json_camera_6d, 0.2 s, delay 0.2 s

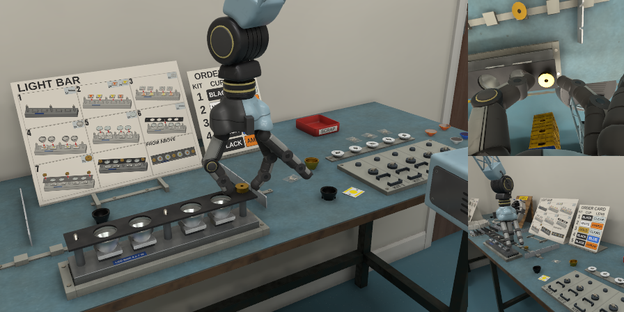R 16 51 907, 3 92 38, 96 -13 24, 36, tips 0 -31 176, 30 122 159, 0 28 178, -30 125 157. Base. Camera 1308, -4 -92 -39
{"arm": {"position": [0.016, 0.051, 0.907], "rotation": [-0.270, -0.361, 0.893, 0.962, -0.131, 0.238], "gripper": 0.036, "thumb": [0.000, -0.031, 0.176], "index": [0.030, 0.122, 0.159], "middle": [0.000, 0.028, 0.178], "ring": [-0.030, 0.125, 0.157]}, "base": [0.000, 0.000, 0.000]}

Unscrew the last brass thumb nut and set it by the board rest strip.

{"arm": {"position": [0.015, 0.051, 0.907], "rotation": [0.478, -0.359, 0.802, 0.877, 0.156, -0.454], "gripper": 0.036, "thumb": [0.000, -0.031, 0.176], "index": [0.030, 0.125, 0.157], "middle": [0.000, 0.028, 0.178], "ring": [-0.030, 0.125, 0.157]}, "base": [0.000, 0.000, 0.000]}
